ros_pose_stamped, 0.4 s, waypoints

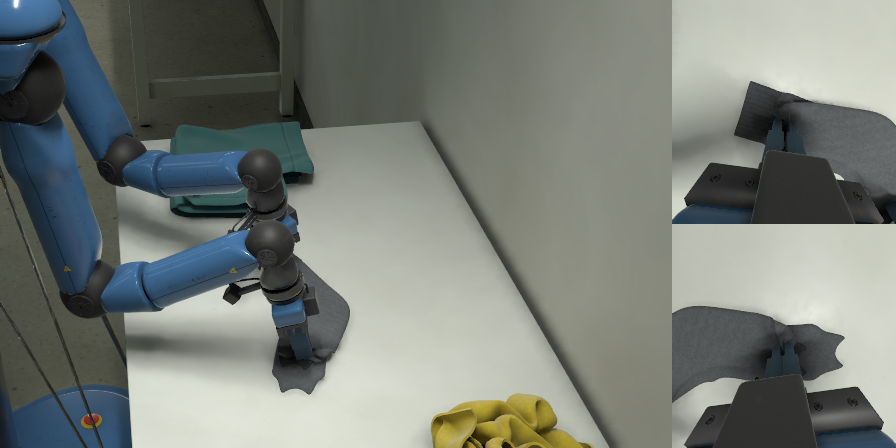R 471 -337 843, 24 -3 -97, -16 -99 -1, 4. L 479 -94 842, 18 8 -98, 42 -91 1, 8. Base. Camera 202 -1587 1965, 20 80 -56, 97 -22 4
right_pose: {position: {x: 0.4715, y: -0.3365, z: 0.8428}, orientation: {x: 0.989, y: -0.078, z: 0.124, w: 0.007}}
right_gripper: {position: 0.0042}
left_pose: {position: {x: 0.4785, y: -0.0944, z: 0.8417}, orientation: {x: -0.972, y: -0.214, z: -0.099, w: 0.019}}
left_gripper: {position: 0.0078}
base: {forward: 0.0000, left: 0.0000, turn_left: 0.000}

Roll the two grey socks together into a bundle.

right_pose: {position: {x: 0.4715, y: -0.3366, z: 0.8428}, orientation: {x: 0.989, y: -0.078, z: 0.123, w: 0.007}}
right_gripper: {position: 0.0192}
left_pose: {position: {x: 0.4786, y: -0.0945, z: 0.8417}, orientation: {x: -0.972, y: -0.214, z: -0.099, w: 0.019}}
left_gripper: {position: 0.0148}
